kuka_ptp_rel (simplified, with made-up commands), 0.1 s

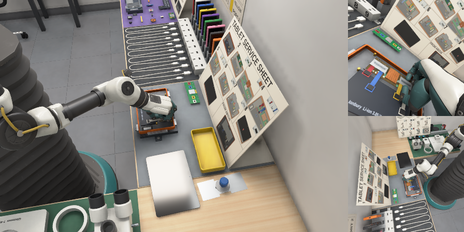R joints -10 16 88 -19 -47 56, 386 -403 780, 9 -6 -99, 77 -63 11, 5, tips 18 33 106, 18 61 107, 6 44 71, -10 40 63, -21 39 57. Torso joints 449. Base. Camera -60 -851 1541, 48 43 -77, 65 -76 -2

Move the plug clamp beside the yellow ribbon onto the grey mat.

PTP_REL {A1 0.04, A2 0.16, A3 0.41, A4 0.73, A5 -0.61, A6 -0.47}
GRIP(0.0)
